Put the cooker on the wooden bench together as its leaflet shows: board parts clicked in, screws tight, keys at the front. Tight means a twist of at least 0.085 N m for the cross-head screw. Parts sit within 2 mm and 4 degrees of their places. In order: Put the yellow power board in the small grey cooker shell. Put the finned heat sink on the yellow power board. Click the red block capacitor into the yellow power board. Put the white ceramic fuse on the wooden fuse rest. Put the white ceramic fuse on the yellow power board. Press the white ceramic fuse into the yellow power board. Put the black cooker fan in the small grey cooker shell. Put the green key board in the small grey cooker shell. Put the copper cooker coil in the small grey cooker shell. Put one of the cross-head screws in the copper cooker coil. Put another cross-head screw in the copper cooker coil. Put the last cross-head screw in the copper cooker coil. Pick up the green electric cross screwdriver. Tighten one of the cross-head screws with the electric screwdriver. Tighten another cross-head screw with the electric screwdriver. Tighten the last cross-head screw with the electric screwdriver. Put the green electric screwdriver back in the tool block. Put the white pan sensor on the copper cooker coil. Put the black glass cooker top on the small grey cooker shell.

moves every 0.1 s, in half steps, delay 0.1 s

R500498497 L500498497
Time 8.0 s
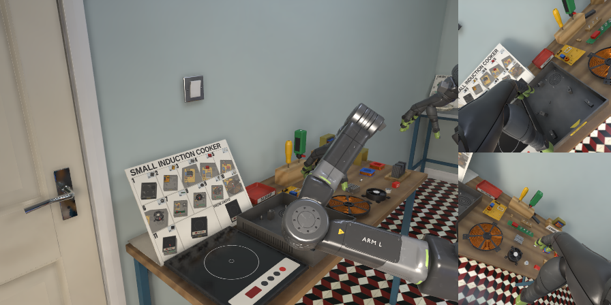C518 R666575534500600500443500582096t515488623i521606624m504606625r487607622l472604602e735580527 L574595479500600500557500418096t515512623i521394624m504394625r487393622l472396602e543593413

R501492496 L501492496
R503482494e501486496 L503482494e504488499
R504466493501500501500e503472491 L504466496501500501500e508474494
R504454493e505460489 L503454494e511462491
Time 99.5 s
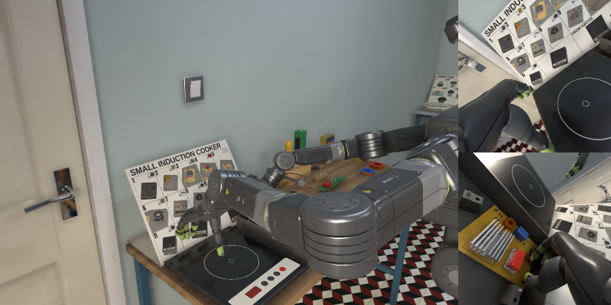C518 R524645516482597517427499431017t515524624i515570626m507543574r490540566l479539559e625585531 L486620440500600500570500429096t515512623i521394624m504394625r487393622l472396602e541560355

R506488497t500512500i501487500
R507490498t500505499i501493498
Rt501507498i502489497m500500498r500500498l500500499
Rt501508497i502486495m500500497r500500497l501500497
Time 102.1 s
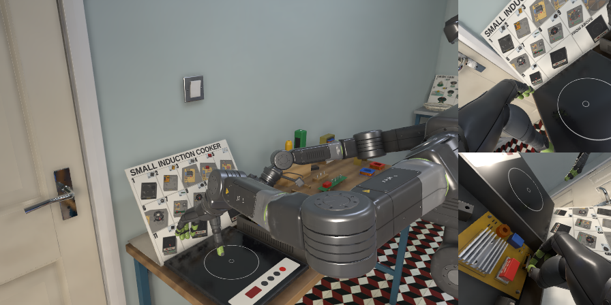C518 R522643513483597518427500431000t515540622i517553623m507545563r490543556l478542551e622584528 L486620440500600500570500429096t515512623i521394624m504394625r487393622l472396602e541560355

R504506493
R504510493
R504514493t501503499
R507516493
R507520493
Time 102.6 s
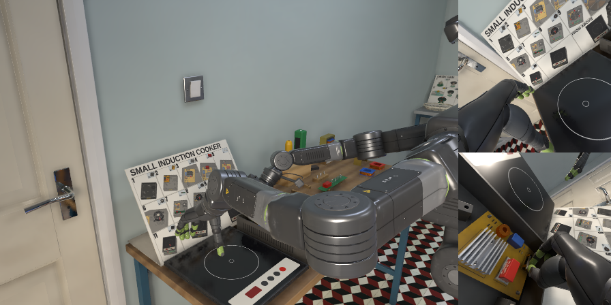C518 R521644513482597518427499431000t515541622i517552622m507545563r490543556l478542551e622585527 L486620440500600500570500429096t515512623i521394624m504394625r487393622l472396602e541560355

R503498500500500500500
hold
hold
hold
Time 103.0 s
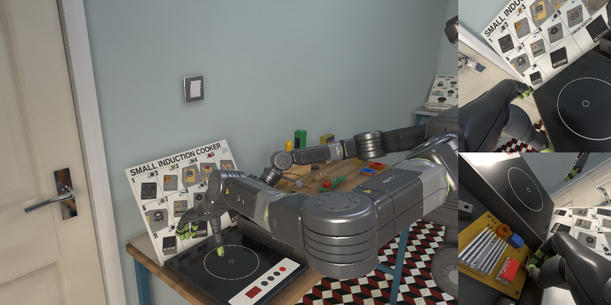C518 R521644513482597518427499431000t515541622i517553623m507545563r490543556l478542551e622585527 L486620440500600500570500429096t515512623i521394624m504394625r487393622l472396602e541560355

hold
hold
R504490501
R506484503t500493503i499506503m499498512r500497510l501497509
R509486505t500497502i499504502m499498511r500497509l501497508
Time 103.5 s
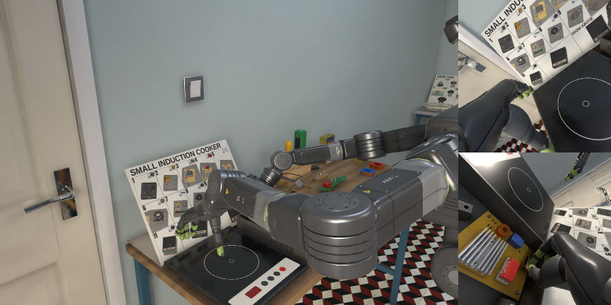C518 R521643513482597518427499431000t515541622i517553623m507545563r490543556l478542551e622585528 L486620440500600500570500429096t515512623i521394624m504394625r487393622l472396602e541560355

R511496508t500503500i500498500m500499506r500499505l501499504
R510500507t500499500i500501500m500501503r500500503l500500502
Rt500503499i500497499m500500501r500500501l500500501
R503498500t499497501i499504501m500500502r500500502l500500502
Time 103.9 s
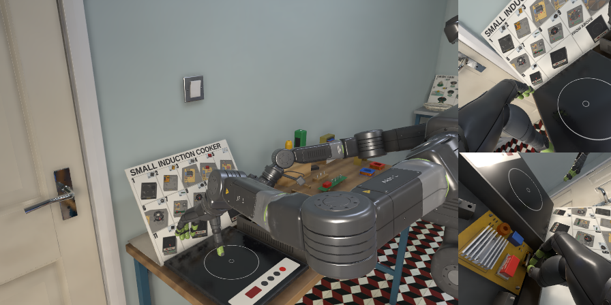C518 R523642514482597518428499431000t515539623i516555624m506544573r490540565l479539558e624585530 L486620440500600500570500429096t515512623i521394624m504394625r487393622l472396602e541560355

Rt500502500i500498500
R503500500t501506498i501495498m500500497r500500497l500501498
R503504500t501509497i501491497r500500497l501500497
R503506500t500496501i500503501m500500501r500500501l500500501e494494497
R501508499m500500502r500500502l500500502e494492497
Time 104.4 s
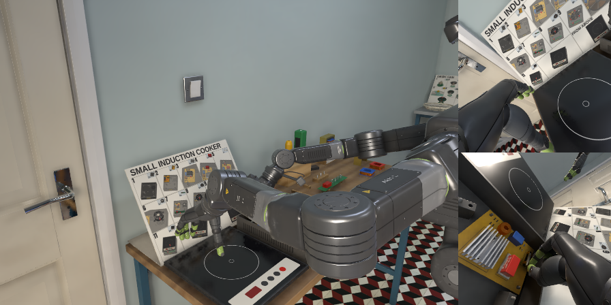C518 R523643514482597518427499431000t516541623i517553624m506543572r490540563l478540558e624585530 L486620440500600500570500429096t515512623i521394624m504394625r487393622l472396602e541560355

R503508500i499505502l500500502e496496496
R503512500i499506503m500500501r500500501e497504494
R503514500i499508503
R503498500i499509503
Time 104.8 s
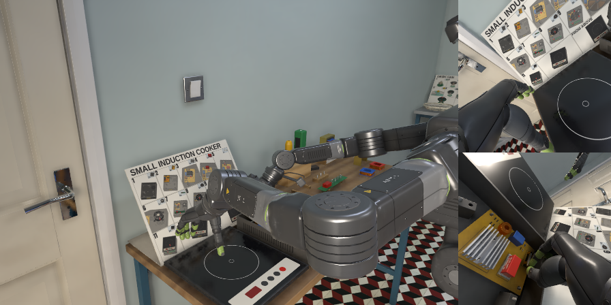C518 R523643514481597518427498431000t515537624i517552624m506543574r490540565l478539559e623584530 L486620440500600500570500429096t515512623i521394624m504394625r487393622l472396602e541560355

Ri498511503
R501500501i498510502
hold
hold
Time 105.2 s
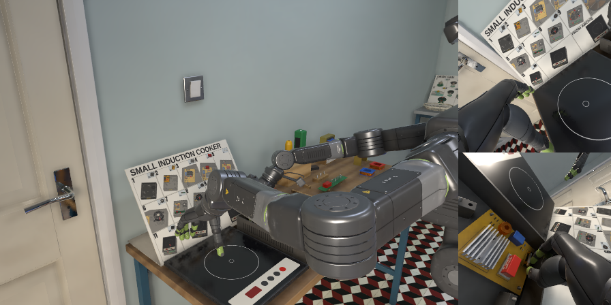C518 R523644514482597518427499431001t515536624i515561627m506543574r490540566l478539560e623583530 L486620440500600500570500429096t515512623i521394624m504394625r487393622l472396602e541560355

Ri500501500
R504492499i500499500
R503484497i500498499
R498480493i501496499
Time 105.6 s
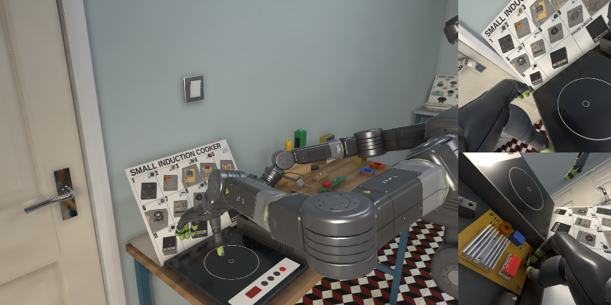C518 R523643514482597518427499431001t515536624i515562627m506543574r490540566l478539560e623583530 L486620440500600500570500429096t515512623i521394624m504394625r487393622l472396602e541560355

R493486487i501496499
R488492483
R485496480
R488500483
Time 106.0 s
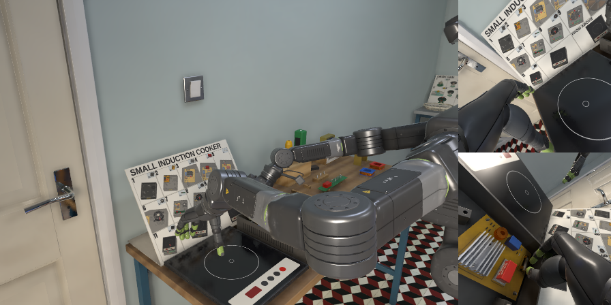C518 R521641512482597518427499431000t515536624i516558625m506543574r490540566l478539560e622582529 L486620440500600500570500429096t515512623i521394624m504394625r487393622l472396602e541560355

R494510489
R500514497
hold
hold
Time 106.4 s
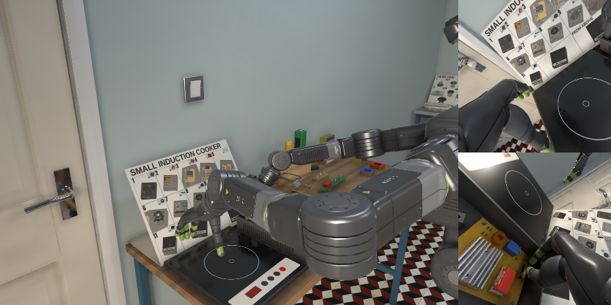C518 R519643509482597518427499431000t514537624i516558625m506543574r490540566l478539560e620583525 L486620440500600500570500429096t515512623i521394624m504394625r487393622l472396602e541560355

R503498497
hold
R506498500t502500501
R509498505
R510498507t503500501
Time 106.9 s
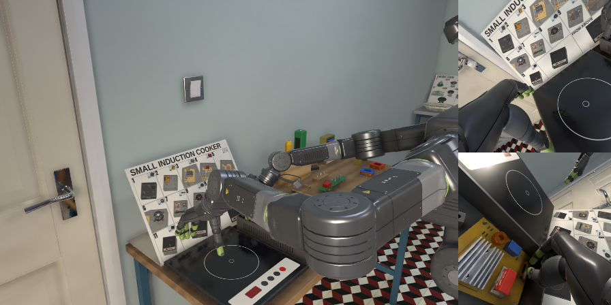C518 R519643510482597518428499431000t513537624i516558625m506543574r490540566l478539560e620583526 L486620440500600500570500429096t515512623i521394624m504394625r487393622l472396602e541560355

hold
Rt504498500
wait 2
Rt504497501
hold
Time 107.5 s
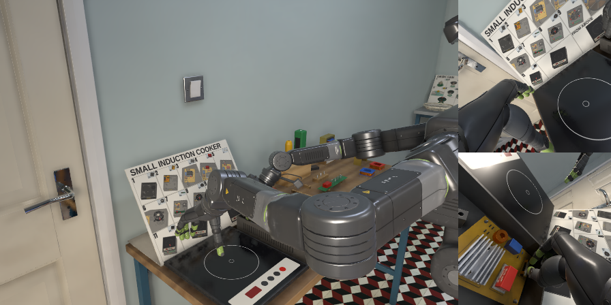C518 R520643510482597518428499431000t514537624i516557625m506543574r490540566l478539560e621583526 L486620440500600500570500429096t515512623i521394624m504394625r487393622l472396602e541560355

R506500500t505497501
R507500501i499500500
R509500503
hold
Rt506496501
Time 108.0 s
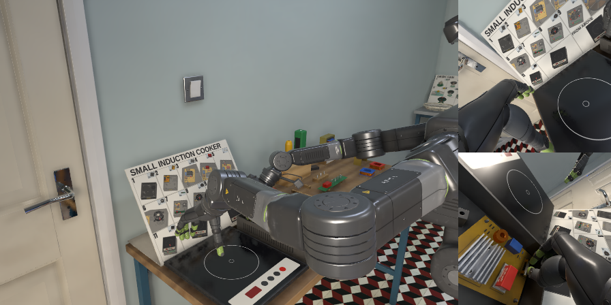C518 R520643510481597518428499431000t514538624i516558625m506543574r490540566l478539560e621583527 L486620440500600500570500429096t515512623i521394624m504394625r487393622l472396602e541560355

hold
Ri500499500
hold
Rt507495502
R507502501
R509502503
R509504503
hold
Rt507493502
